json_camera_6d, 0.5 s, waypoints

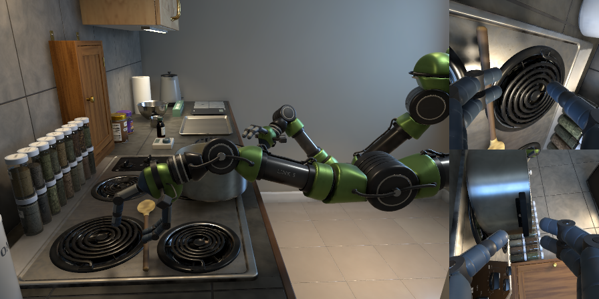R 81 -22 1101, -68 19 -71, 4 -96 -29, 35, tips 0 -27 146, 12 26 147, -12 26 147. L -190 161 651, -55 82 18, -82 -48 -33, 51, tips 0 35 145, 12 -33 147, -12 -33 147. Camera 441, 0 -94 -33
{"right": {"position": [0.081, -0.022, 1.101], "rotation": [0.731, 0.225, -0.644, 0.035, -0.955, -0.294], "gripper": 0.035, "thumb": [0.000, -0.027, 0.146], "index": [0.012, 0.026, 0.147], "middle": [-0.012, 0.026, 0.147]}, "left": {"position": [-0.190, 0.161, 0.651], "rotation": [0.183, 0.324, -0.928, -0.815, -0.477, -0.327], "gripper": 0.051, "thumb": [0.000, 0.035, 0.145], "index": [0.012, -0.033, 0.147], "middle": [-0.012, -0.033, 0.147]}}

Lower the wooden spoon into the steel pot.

{"right": {"position": [0.081, -0.022, 1.102], "rotation": [0.731, 0.225, -0.644, 0.035, -0.955, -0.294], "gripper": 0.036, "thumb": [0.000, -0.027, 0.146], "index": [0.012, 0.025, 0.146], "middle": [-0.012, 0.025, 0.146]}, "left": {"position": [-0.205, 0.144, 0.723], "rotation": [0.170, 0.325, -0.930, -0.717, -0.607, -0.343], "gripper": 0.055, "thumb": [0.000, 0.037, 0.145], "index": [0.012, -0.035, 0.147], "middle": [-0.012, -0.035, 0.147]}}
